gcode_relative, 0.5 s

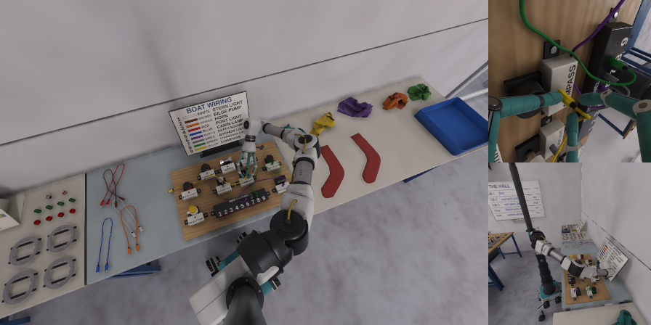R 400 -324 55, -54 52 -66, -45 48 75, 23, tips 0 -17 199, 14 12 200, -14 12 199. Base. Camera 32 -49 1105, 38 -27 -89, -59 -81 0

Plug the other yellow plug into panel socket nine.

G91 G1 X12.7 Y-11.4 Z15.1 A0.0 B0.0 C0.0 S23.5
M100 (thumb) 0.0 -0.7 1.0
M100 (index) 0.3 -1.2 0.1
M100 (middle) -0.9 -1.1 0.6
